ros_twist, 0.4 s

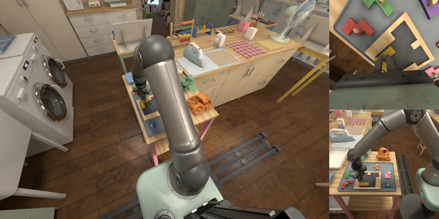R 578 21 64, 0 0 -100, -61 -79 0, 11. Camera 0 120 683, 55 -25 -79, -41 -91 0

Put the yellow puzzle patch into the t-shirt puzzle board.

twist: {linear: {x: -0.002, y: -0.003, z: -0.047}, angular: {x: 0.00, y: 0.00, z: 0.00}}
gripper: {position: 0.000}
